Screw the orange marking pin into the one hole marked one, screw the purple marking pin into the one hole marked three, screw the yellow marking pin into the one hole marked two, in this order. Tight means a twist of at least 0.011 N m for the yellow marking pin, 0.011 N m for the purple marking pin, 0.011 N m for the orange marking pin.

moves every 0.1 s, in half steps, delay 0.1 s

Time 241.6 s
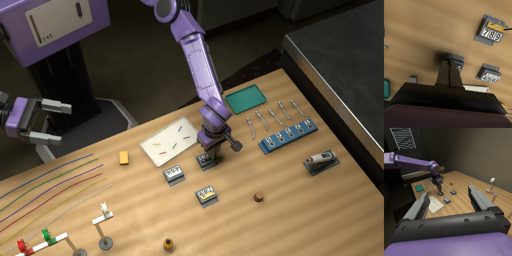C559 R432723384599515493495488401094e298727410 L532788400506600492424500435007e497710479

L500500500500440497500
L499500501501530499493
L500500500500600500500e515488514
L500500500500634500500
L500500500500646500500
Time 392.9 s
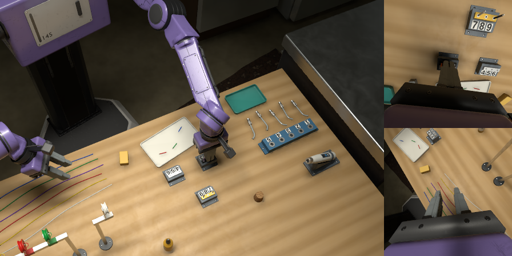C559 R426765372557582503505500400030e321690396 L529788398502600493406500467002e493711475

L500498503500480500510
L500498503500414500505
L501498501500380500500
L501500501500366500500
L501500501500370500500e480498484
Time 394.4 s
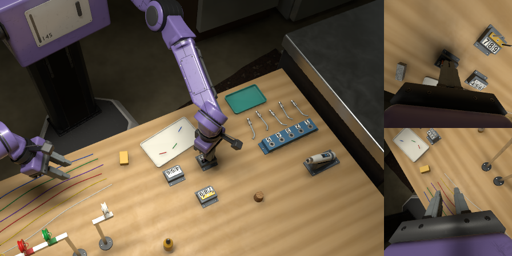C559 R426765372557582503505500400030e321690396 L529788398505600495427500432002e492711474

L501500501500636500500
L501500501500622500500
L501500501500550500500
L501500501500466500510
L501500501500398500506
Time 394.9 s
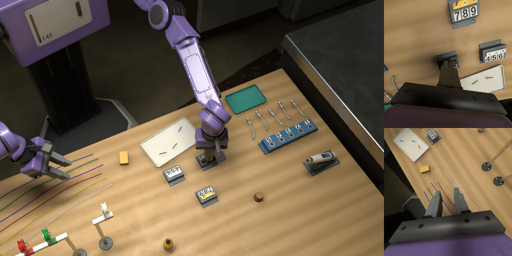C559 R426765372557582503505500400030e321690396 L529788398500600493400500497001e493713475

L501500501500364500500
L500500500500352500500
L500498500500364500500
L500498500500440500500e488496495
L500500500500530500495
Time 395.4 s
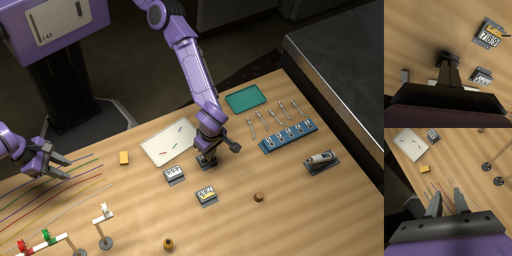C559 R426765372557582503505500400030e321690396 L529788398505600495433500426005e492712474

L499500501501600499500
L500500503500634500500
L500500503500646500500
L500500503500636500500
L500500503500560500500
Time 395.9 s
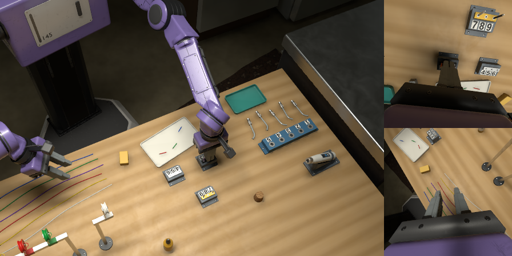C559 R426765372557582503505500400030e321690396 L529788398502600493406500467001e493712475

L500500503500472500510
L501500501500400500506
L501500501500366500500e487488491
L501500501500352500500
L500498500500364500500
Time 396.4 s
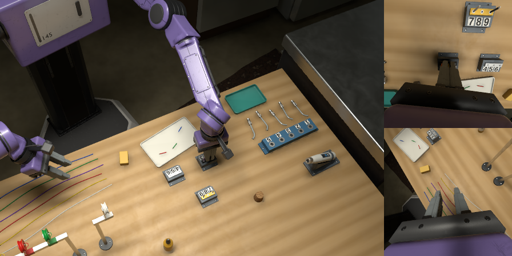C559 R426765372557582503505500400030e321690396 L529788398503600494414500449005e492711475

L500498500500440500500
L500500500501530499495
L500500503501600499500
L500500503500634500500
L500500503500646500500
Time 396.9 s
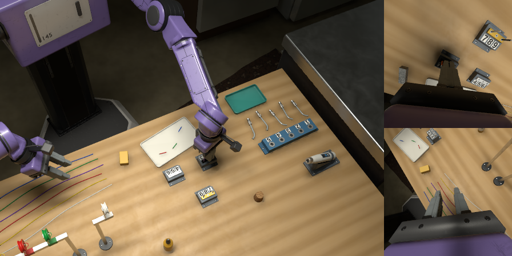C559 R426765372557582503505500400030e321690396 L529788398505600495425500434002e492711474

L500500503500636500500
L500500503500560500500
L501500501500472500510
L501500501500400500505
L501500501500366500500e485488489
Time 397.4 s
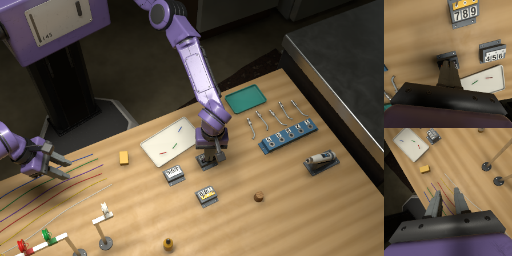C559 R426765372557582503505500400030e321690396 L529788398501600493400500490010e494712476

L501500501500354500500
L501500501500366500500
L500500500500440500500
L500500500500528500495
L500500500500600500500
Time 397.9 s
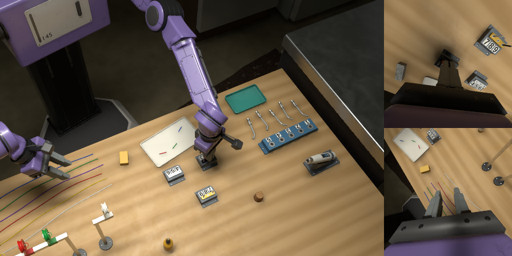C559 R426765372557582503505500400030e321690396 L529788398505600496441500419003e491712474

L501500501500634500500
L501500501500646500500
L501500501500634500500
L501500501500560500500
L501500501499472499510
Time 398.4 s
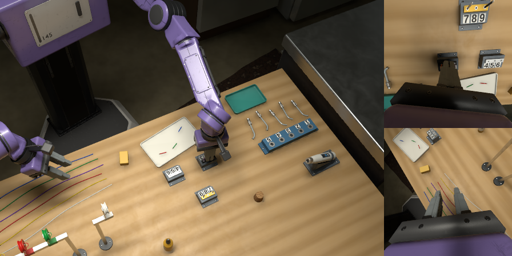C559 R426765372557582503505500400030e321690396 L529788398501600493401500485002e493713475

L501500501500400497505
L501500501501366499500e487486493
Re500498500 L501500501500354500500
L500498500500366500500
L500500500500440500500
